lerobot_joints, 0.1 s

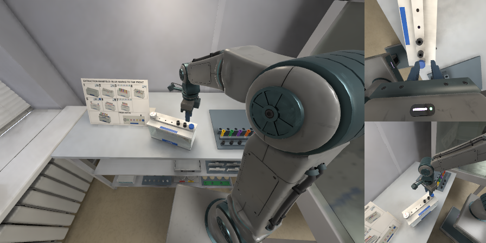R joints -33 7 -4 108 1 65 128, 424 206 213, 0 0 -100, 99 -15 0, 29. Torso joints 480. Base. Camera 1 164 641, 67 12 -74, 17 -98 0
{"j1.pos": -33.5, "j2.pos": 7.4, "j3.pos": -4.4, "j4.pos": 108.1, "j5.pos": 0.6, "j6.pos": 64.5, "j7.pos": 127.5, "grip.pos": 26, "t1.pos": 480.5, "forward.pos": 0.0, "left.pos": 0.0, "turn_left.pos": 0.0}

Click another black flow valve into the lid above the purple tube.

{"j1.pos": -28.0, "j2.pos": 4.6, "j3.pos": -7.4, "j4.pos": 114.2, "j5.pos": 0.6, "j6.pos": 61.3, "j7.pos": 115.0, "grip.pos": 26, "t1.pos": 480.4, "forward.pos": -0.1, "left.pos": 0.0, "turn_left.pos": 0.0}
